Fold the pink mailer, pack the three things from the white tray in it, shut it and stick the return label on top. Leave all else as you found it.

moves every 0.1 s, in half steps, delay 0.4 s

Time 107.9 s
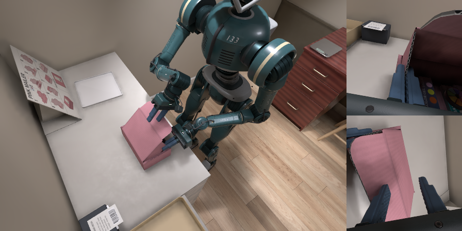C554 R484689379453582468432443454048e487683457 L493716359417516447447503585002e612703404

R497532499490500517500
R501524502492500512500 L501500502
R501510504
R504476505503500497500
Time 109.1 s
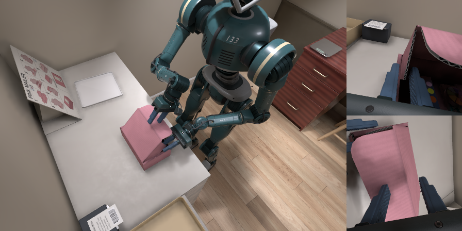C554 R485692379453583469432444453048e488685458 L493716359417518447446503584018e612703403

L541498479524500473500e536480395
L525504460530504467500
L513506452535506463500
L500504446536508462500
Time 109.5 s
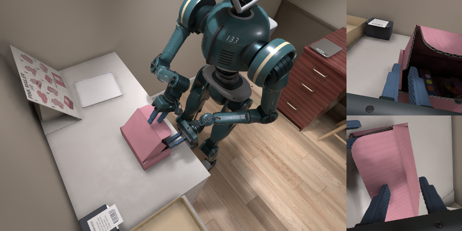C554 R485692379453583468432444453048e488685458 L503714364418522447446502584011e620700402

L477504442540510465500
L455506440540512471500
L436504442542514475500
R500500500499502498503 L424504444543514479500
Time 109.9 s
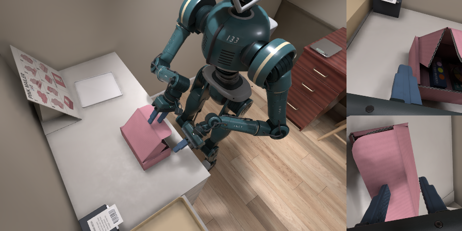C554 R485692379453583468432444453048e488685458 L507715355426553458449496586000e623696378

R500498500499502498503 L418504446542514481500
R500498500500500500503 L419504448540514482500
R501498502 L427504458539514484500
R503498501 L430506465538514487500
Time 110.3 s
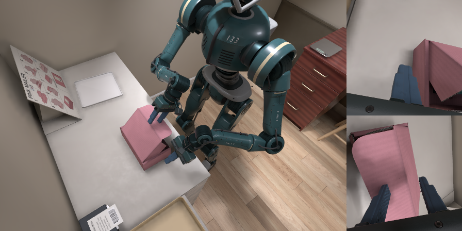C554 R485692379453583469432444453048e488685458 L497716342438576483454482587000e608689356

R503498501 L432512492537514496500
R503496501 L433522527538512504500
L434530546539512510500
L454520536527508509500
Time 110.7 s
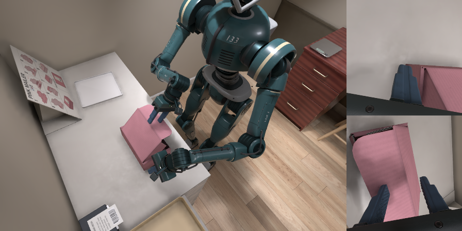C554 R485692379454583469431444454051e488685458 L480718332448585513460462583000e582682348

L484508515
hold
R500500500 L502504499
hold
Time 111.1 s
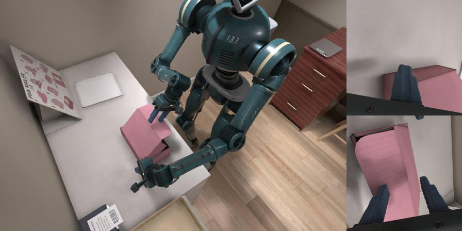C554 R485691379453583469431444454051e488684458 L466722337449575541470439573000e561674351

L499502503
L493514526502498499500
R500502500 L485532553
R497514499 L494528554500498500500
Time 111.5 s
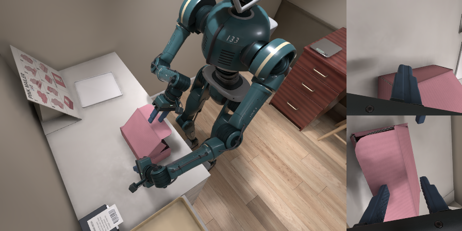C554 R485691379454583469431444454051e488684458 L465723338448574542470438572000e558673352

R495532498501498497500 L511510534
R498548501 L517502515
R504558505501498502500
R501558504498498505500
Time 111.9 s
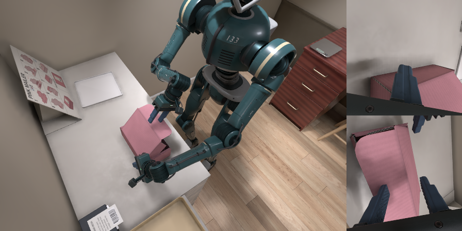C554 R485691379454583469431444454051e488684458 L463727345448574543469437572000e558676354

R493552498495500509500
R486542491493500509500
R482534488492500512500
R485524489492500512500
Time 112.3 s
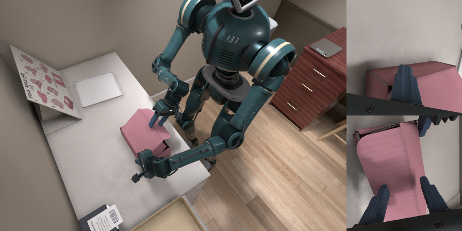C554 R486701380454583468432444453051e489687462 L465727348448574542469438572000e562680356

R488514492492500512500
R491512495495500509500
R496514500
R501518502498500501497
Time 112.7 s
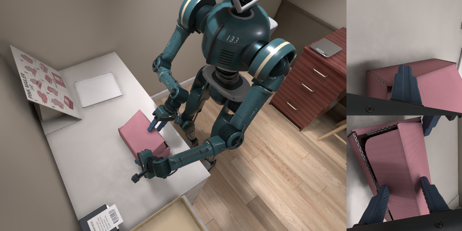C554 R483710378449578464436437456052e490690466 L465727348447574542469438572000e562680356

R501520504500500500510
R510524509505502491510
R521528515512502482520
R524526518518500474500
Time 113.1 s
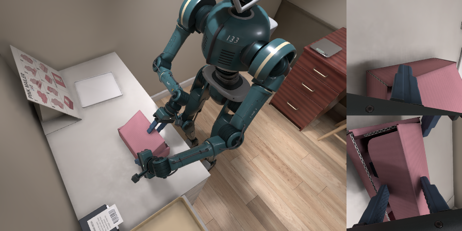C554 R483712378445574462439433457051e490690468 L465727348447574542469438572000e562680356

R524524516523500467512
R518522512523502467500
R514520509520500470500
R511514506513500480500
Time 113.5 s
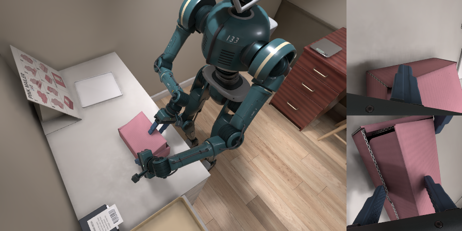C554 R486717380451580466434441454069e492692469 L465727348448574542469438572000e562680356

R505506502
hold
hold
R501512502507500491500 L506476478498494501500
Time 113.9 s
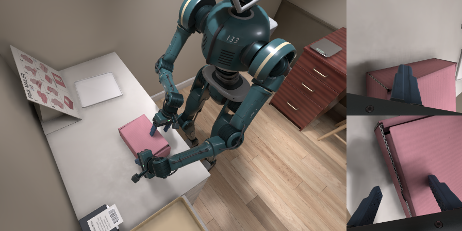C554 R489721382470593479423463447076e493691466 L465727348448574542469438572000e562680356

R503520503511500485500 L515452457496484500500
R501520502509500490500 L526446451491470499500
R500514500 L536452460487458499500
R500508500 L544454470485446500500
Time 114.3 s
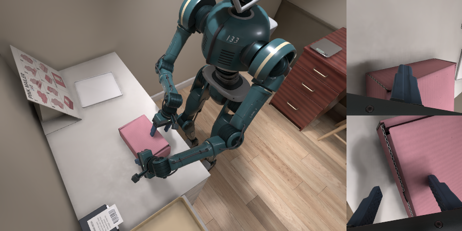C554 R489722382472594480422466447076e494691465 L465727348448574542468438572000e562680356

R496500501 L547458473483438500500
R484470509497500499500 L548460474481436501500
R467436515493502498460 L545458472482436503500
R453420512486502497460 L534458467487438505500
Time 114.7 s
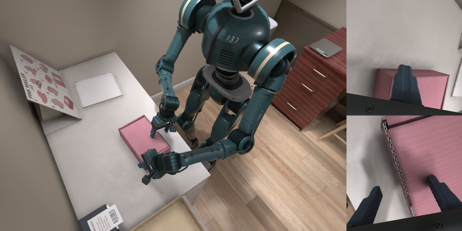C554 R490725383478596485421473445076e494691464 L472715338440577521450444566000e572682352

R441422508481502497460 L523460461494442511528
R428426503478502498460 L500466451501450519500
R422428499473504498460 L479468442509458529500
R418428498471504497460 L461470434515464537500
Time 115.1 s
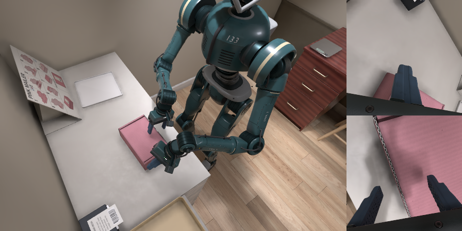C554 R485716385479596481420472447069e491690466 L482706332438576481425450543000e585688354

R419430498471504497463 L450472429517468543500
R419430498471502498500 L444472425518468545500
R424434498473502498500 L442470424518470546500
R452458500482502498500 L443472426519470548500
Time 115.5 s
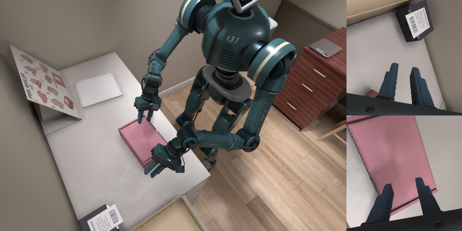C554 R470700386480591465419465454033e484687471 L480698321436567461425436514026e583690359

R483484500 L447474431518472545500
L466484458511482528500
hold
L497498499
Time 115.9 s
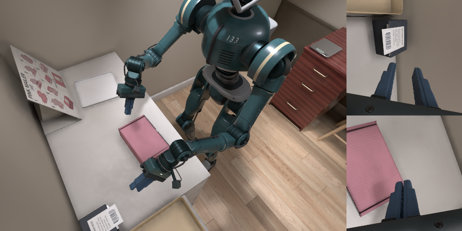C554 R454685386481583447417458463000e477684476 L468692305427550454449415488028e573690362

hold
R502502499
hold
hold
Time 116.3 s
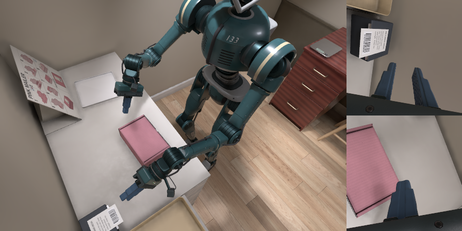C554 R453685386481582446417457464000e476683476 L463690298425541449466409477028e565687364

R502502499
hold
R502500499
hold
hold
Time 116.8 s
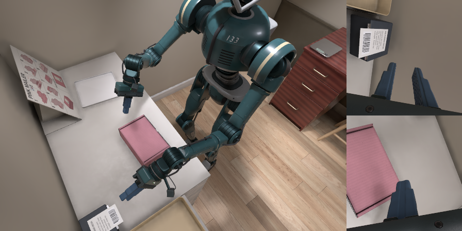C554 R453685386481582446417457464000e477683476 L462689298425541449466409477028e564687364

R500504500 L500504500e505504496
R500516500e497516499 L500516500e505516496
R500532500e498532501 L500532500e504532499
R498546501e501542502 L500546500e503542501
R498554501e503546503 L502554499e503546503
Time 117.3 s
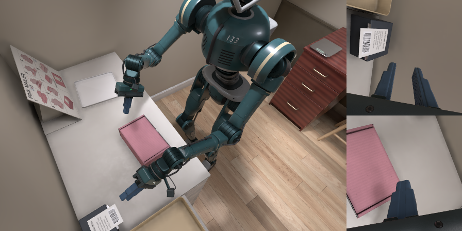C554 R454685385481582446417457464000e477683476 L462689298424541449466409477028e564687364

R500550500e503544501 L502550499e503544501
R500542500e500542500 L500542500e500542500
R500540500e499540498 L498538501e500542500
R500542500e499542498 L500540500e500542500
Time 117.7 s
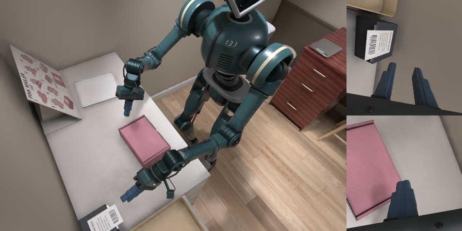C554 R454691385481582446417457464000e477689476 L462696298424541449466409477028e565693364

R500538500e499540498 L500538500e500542500
R500528500e495536493 L500528500e499540498
L500514500
hold
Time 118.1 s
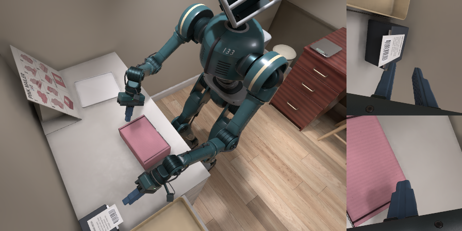C554 R454702386481582446417457464000e477699477 L462706298424541449466409477028e565702364

hold
L500502500
hold
L497504499499500503500
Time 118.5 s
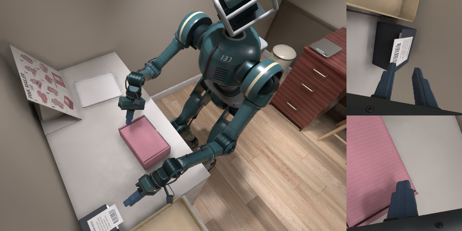C554 R454708386481582446417457464000e476706476 L462712298424541449466409477028e565710364

L490520496494500511500
L482538492488500518500
L478544489485500521500
L476540488487498520500
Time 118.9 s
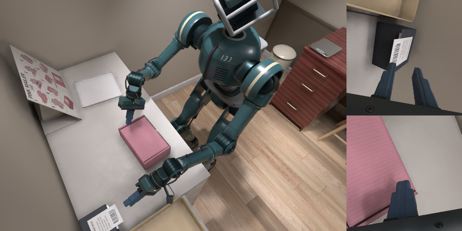C554 R454707385481582446417457464000e477706476 L462712298424541449466409477028e565710364

L474528484490498517500
L471518481491500514500
L470510480493500509500
L471506481494500507500
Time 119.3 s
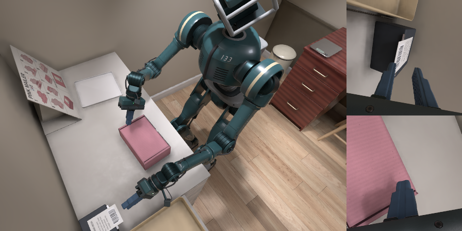C554 R454707386481582446417457464000e477706476 L459718296420528446476404484028e565711366

L482502488
hold
L499500498
L500498500500500500472
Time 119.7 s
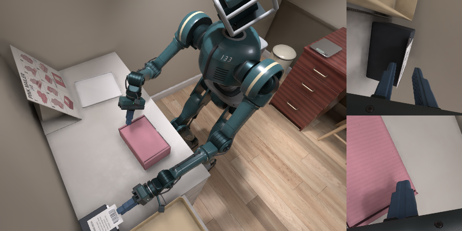C554 R454707386481582446417457464000e477706476 L453723292418516445487401491028e559707365

hold
hold
hold
hold
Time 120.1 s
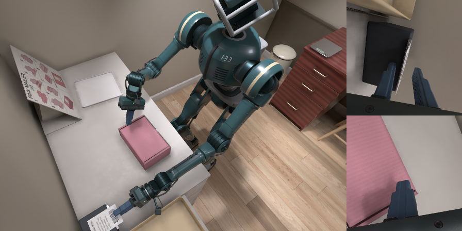C554 R454707386481582446417457464000e477706476 L450723291418514444489401492028e557704363

hold
hold
hold
hold
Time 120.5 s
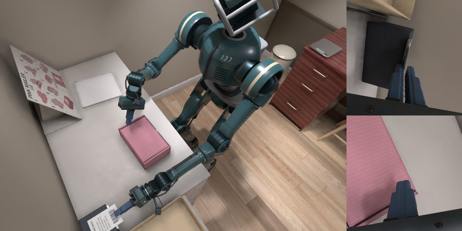C554 R454707386481582446417457464000e477706476 L450723291418514444489401492000e557704363

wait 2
Le505498491
hold
L499500498
Le503498492
hold
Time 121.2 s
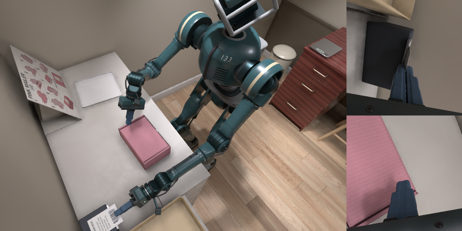C554 R454707386481582446417457464000e477706476 L450723291418514444488401492000e557704363

L501494497e510496487
L501466502502498499500e528490463
L503442514505498496500e545484446
L506438536506500493500
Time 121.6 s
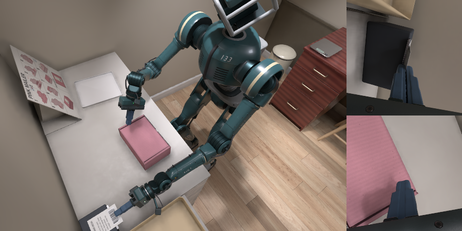C554 R454708386481582446417457464000e477706476 L450723291418514445488401493000e558704362

L508442557505502491500
L516458578504502494500
L525476591503500497500
L535492598e542538524
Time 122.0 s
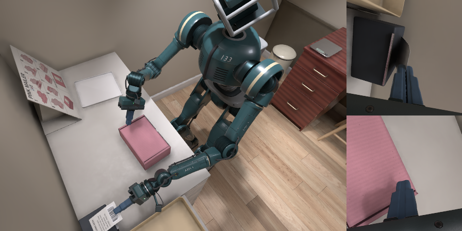C554 R454707385481582446417457464000e476706476 L451715293419516444487401490000e563702355

L540498600e543538528
L542502601501500497500
L544504605
L542502606
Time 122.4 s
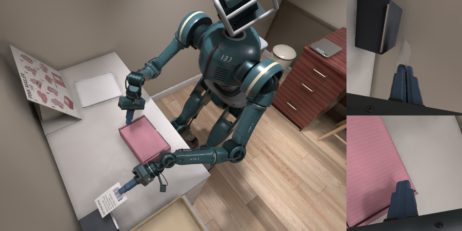C554 R454707386481582446417457464000e477706476 L456707310419521445483402488000e572705352

L543504603500498500500e529536551
L542502601e527530547
L543502603e526530554
L543502603e524528559
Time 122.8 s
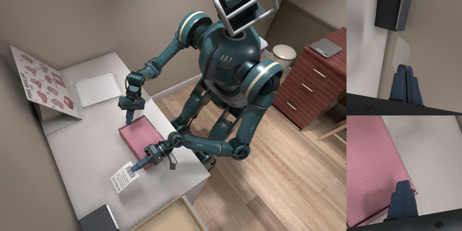C554 R454707386481582446417457464000e477706476 L465707333419523445481403487000e581713359

L540504600499498498500e520524561
L531504595e514520561
L523506590e508516559
L507508577
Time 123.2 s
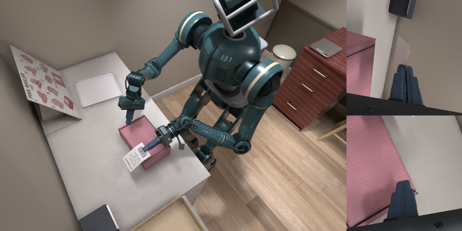C554 R454707386481582446417457464000e476706476 L475707355420523445482403487000e588720370

L489508565
L474510553
L468512545499500503500
L478508526
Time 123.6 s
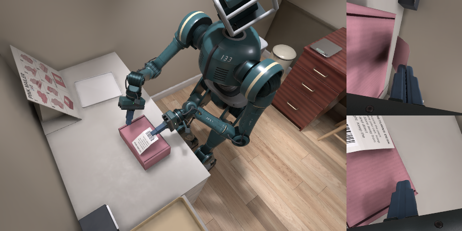C554 R454707386481582446417457464000e477706476 L482708375420523444481403487000e591724382

Le493500498
L500500500
hold
R503500497502500499500 L500502500
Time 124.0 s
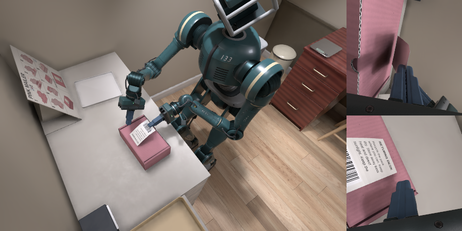C554 R454707386481582446417457464000e477706476 L477710386420522444482402487000e587725392

R512506480504498494500 L503516501e505498485
R522512463506494489500 L505532502e510498483
R525516455509494486500 L505540502e516500491
R526516457510494487500 L506538504e516502498
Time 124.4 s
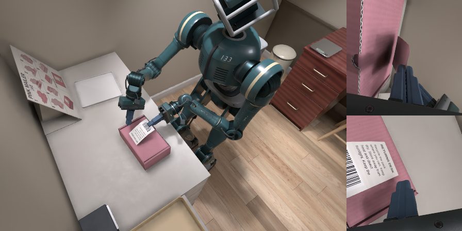C554 R454707386481582446417457464000e477706476 L477710386420522444482402487000e586725392

R525518460510494487500 L505522502e511502500
R524522463508494488500
R514534475 L500502500
R508546488501498497500
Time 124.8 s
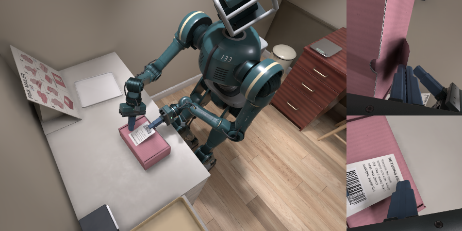C554 R458710378490586451415466459000e477704469 L477717387420522444482402487000e588725390

R503542497
R500530500 L500498500500500500514
R500516500500500500500
L500500500
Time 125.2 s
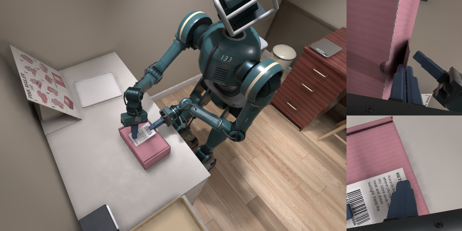C554 R462716371497589455415474454000e479702462 L478719387420522444482402487000e589725390

hold
L505500502
L531496518e512498476
R500510500 L559492530500500500536e523494454
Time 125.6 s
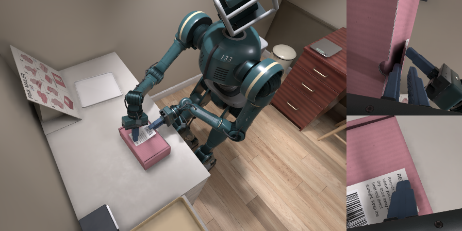C554 R462720371498589454415474454000e480704463 L478719387420522444482402487014e589725390

R501498504 L571490506e541492451
R507486508 L570488475501500497500e556490456
R528484521 L568486456e564486455
R545492532 L564486455501500497500e563482458
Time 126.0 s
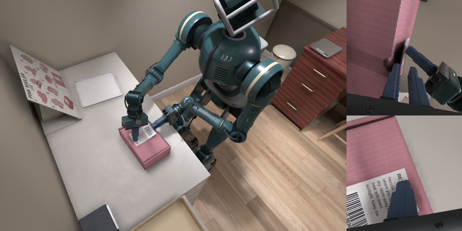C554 R462720371498589454415474454000e480704463 L483718390420522444482402487014e590725388

R537514524 L540492471
R517526510
R503522503 L499500498
R501508502
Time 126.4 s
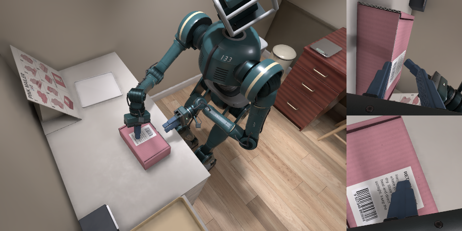C554 R466718374498589455415475454000e480704463 L498716384420523444481403486046e601723378

R501496504
R507482508
R528480521
R545492532
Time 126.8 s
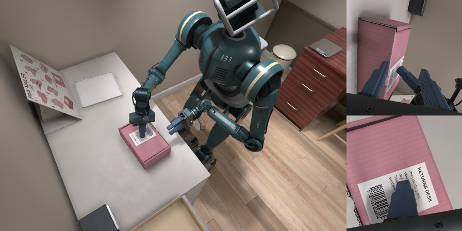C554 R470720376498589454415474454000e483708467 L501715382420524444480403486050e606721374

R537516524
R516528509
R504522500
hold
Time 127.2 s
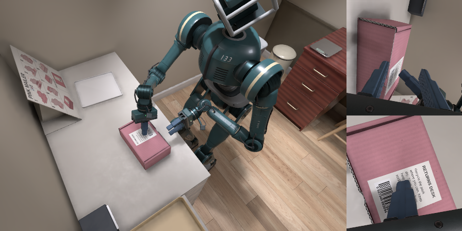C554 R474718379498589455415475454000e483708468 L501715382421524444480403486050e606721374

hold
hold
R492478501500500500500
R483450505500502500540
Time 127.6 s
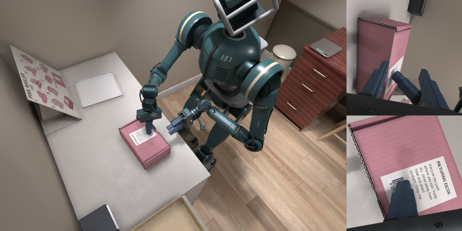C554 R477721381497589454415474454000e485711471 L501715382420524444481403486050e606721374

R467438509497502503540
R454446514496502506540
R443454518495504509540
R437456521493506509540e477486513
R433458522493504509500
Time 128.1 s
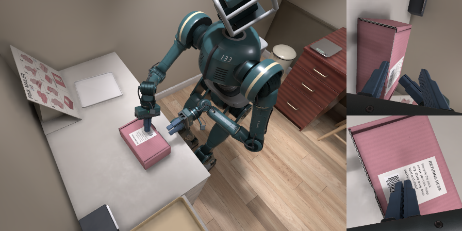C554 R475714382497589454415474455007e483709470 L501715382421524444480403486050e606721374

R437464521495504509500
R460478514
R486492503499502503500
R500500500
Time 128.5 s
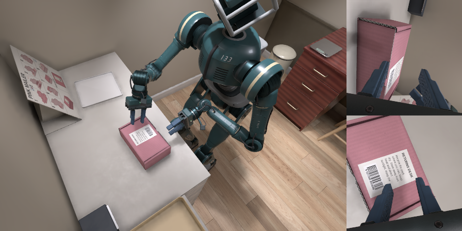C554 R463704387490586451415466459043e477705472 L501715382420524444480403486050e606721374

hold
hold
hold
hold
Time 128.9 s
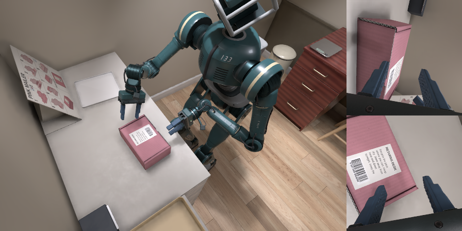C554 R456700389486585449416463461060e474703474 L501715382420524444480403486050e606722374

hold
hold
hold
hold
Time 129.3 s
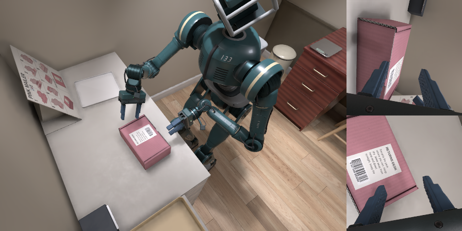C554 R456700389486585449416463461060e474703474 L501715382421524444480403486050e606722374

hold
hold
hold
hold
